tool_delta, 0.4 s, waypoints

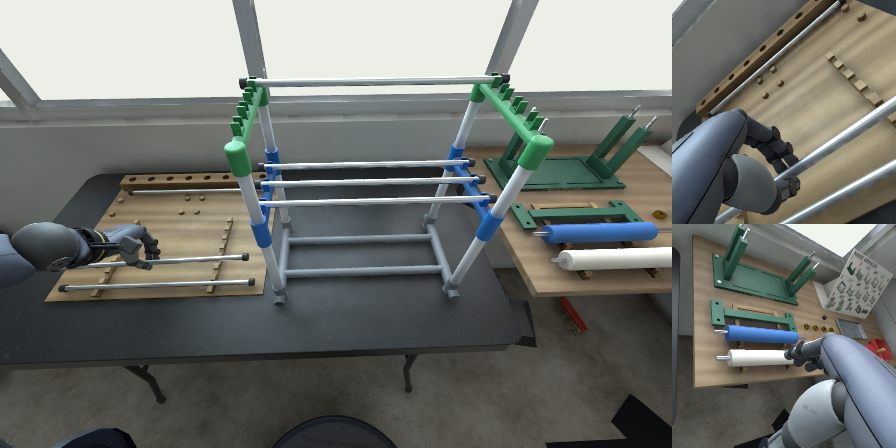R 470 267 208, 0 100 0, 56 0 83, 96, tips 15 -12 123, 21 106 124, 4 106 125, -13 107 122, -28 104 102. L -421 532 355, 0 100 0, 4 0 -100, 7, tips 16 -36 124, 24 -58 125, 7 -58 126, -10 -41 58, -21 -40 53. Base. Head 6 49. Camera 610, 0 75 66, 100 0 0

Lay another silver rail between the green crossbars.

R500500500 L502498391500500500493t502483494i498507498m499509496r500499498l500499498 E501500
